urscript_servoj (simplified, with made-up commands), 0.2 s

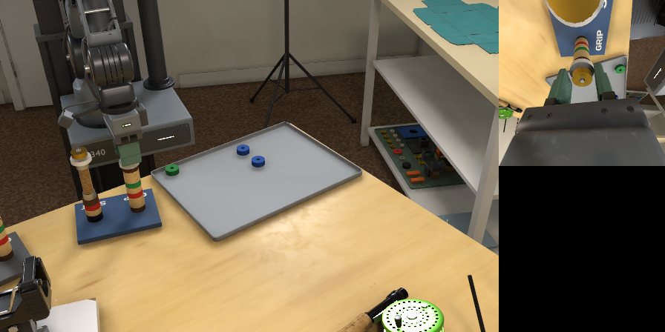R joints 0 9 123 0 48 -94, 419 -1 154, 0 0 -100, -100 -6 0, 39. Torso joints 412. Base. Camera 1396 -92 729, -79 28 -55, 36 93 -4
servoj([0.0037, 0.1564, 2.1444, 0.0038, 0.8445, -1.6414])
rq_move(149)
set_torso([0.412])
set_base([0.000, 0.000, 0.0000])

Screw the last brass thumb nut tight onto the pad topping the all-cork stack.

servoj([0.0023, 0.1569, 2.1439, 0.0008, 0.8453, -2.1093])
set_base([0.000, 0.000, -0.0001])
